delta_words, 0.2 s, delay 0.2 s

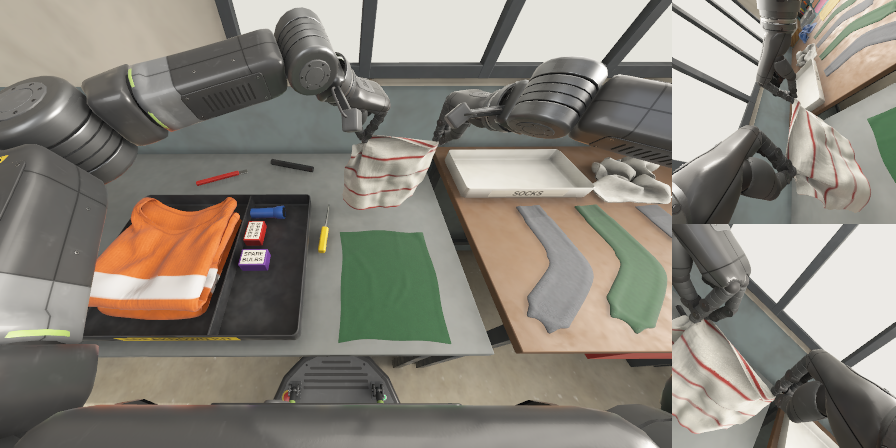R 233 280 447, 0 94 34, -17 -33 93, 0, tips 15 42 124, 26 50 126, 5 42 122, -10 43 56, -22 42 51. L 62 274 447, 0 94 34, -90 15 -40, 0, tips 13 -43 123, 23 -43 123, 7 -50 125, -10 -43 56, -22 -42 51. Base. Head 0 50. Camera 561, 0 80 60, 100 0 0

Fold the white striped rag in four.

R right 17 down 9 near 19 tipaway 0 open 1t505532483i492481491m499489493r500500500l501499501 L right 17 down 9 near 19 cw 1t506470484i495512493m497516490r500500500l500500500 B500500500
